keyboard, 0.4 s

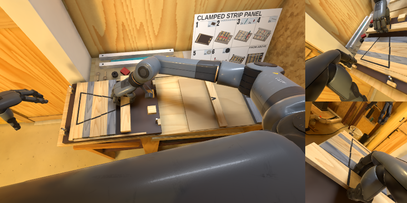R -128 600 305, -5 100 -3, -99 -5 -11, 37, tips 17 19 124, 26 73 125, 6 73 125, -15 73 121. L -442 487 201, 0 100 1, -44 1 -90, 96, tips 17 13 122, 29 -106 123, 6 -107 125, -18 -107 121. Base. Head -12 63. Camera 675, 0 89 45, 100 0 0

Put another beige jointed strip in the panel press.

R> f2 x15
